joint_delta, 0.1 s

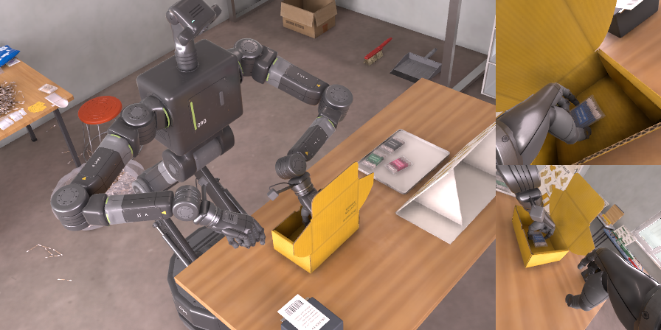R joints 78 72 -76 118 81 -45 7, 469 -228 168, 13 12 -98, 75 64 18, 39, tips 15 9 124, 15 84 125, 6 44 74, -10 40 66, -22 39 59. L joints 72 20 -88 99 32 -81 84, 502 7 33, 0 -1 -100, -100 -2 0, 33, tips 17 -14 124, 14 -79 125, 6 -45 63, -10 -43 56, -22 -42 51. Torso joints 266. Base. Camera 1311 -856 1381, -59 46 -66, 69 71 -11

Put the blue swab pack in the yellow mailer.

R500500500500500500500499t500500500i500500500m500500500r500500500l500500499 L488499495494487509504485t500478496i502521497m500500500r500500500l501501501 B500500500
